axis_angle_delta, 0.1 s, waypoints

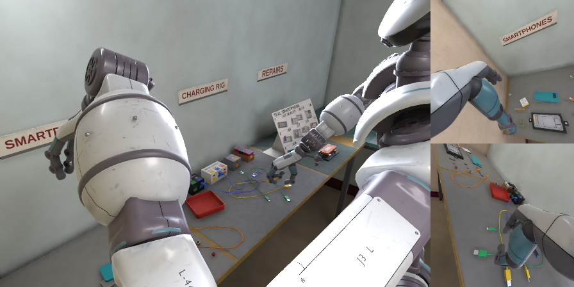R 383 -378 66, 5 3 -100, 89 44 6, 19, tips 24 31 133, 25 86 136, 8 54 93. L 621 414 488, 0 0 -100, -99 -17 0, 119, tips 22 14 152, 30 -130 154, 6 -130 154. Base. Camera 137 771 825, 41 -80 -44, -89 -46 0

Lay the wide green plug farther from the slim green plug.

right position: -2.2 0.2 -1.7; rotation: 0.05 -0.04 1.00 7.7; thumb: 0.0 0.0 0.0; index: 0.0 -0.1 0.0; middle: 0.0 0.0 0.0
left position: 0.1 0.0 0.0; rotation: 0.21 -0.40 -0.89 0.9
base: 0.0 0.1 0.0
